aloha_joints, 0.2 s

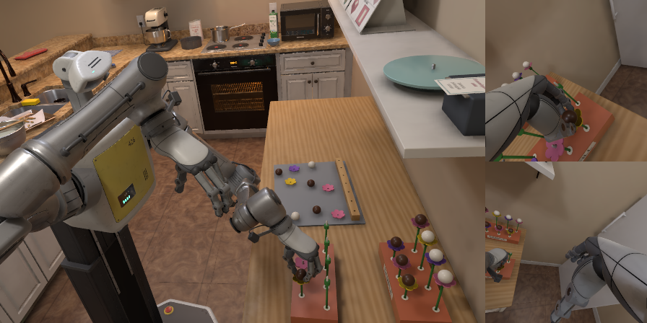R joints 111 76 -64 120 -88 103 -95, 464 -200 1348, 0 0 -100, 95 -32 0, 104, tips 9 -10 133, 25 112 135, 7 113 135, -11 113 131. L joints 42 16 -51 105 14 -92 55, 622 -21 950, -1 1 -100, -98 21 1, 22, tips 15 -28 134, 27 -66 136, 7 -67 135, -12 -47 60. Torso joints 800. Base. Camera 754 -713 1776, -31 79 -53, 95 30 -11
[0.734, 0.271, -0.888, 1.829, 0.248, -1.603, 0.953, 0.21, 0.015, -0.028, 0.134, 0.027, -0.066, 0.136, 0.007, -0.067, 0.135, -0.012, -0.047, 0.060, 1.940, 1.324, -1.125, 2.092, -1.538, 1.796, -1.656, 1.00, 0.009, -0.010, 0.133, 0.025, 0.112, 0.135, 0.007, 0.113, 0.135, -0.011, 0.113, 0.131, 0.800, 0.000, 0.000, 0.000]

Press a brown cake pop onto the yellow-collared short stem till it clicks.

[0.739, 0.259, -0.895, 1.799, 0.256, -1.604, 0.949, 0.08, 0.016, -0.035, 0.133, 0.025, -0.060, 0.134, 0.007, -0.065, 0.134, -0.011, -0.046, 0.060, 1.940, 1.323, -1.125, 2.092, -1.538, 1.796, -1.656, 1.00, 0.009, -0.010, 0.133, 0.025, 0.112, 0.135, 0.007, 0.113, 0.135, -0.011, 0.113, 0.131, 0.800, 0.000, 0.000, 0.000]
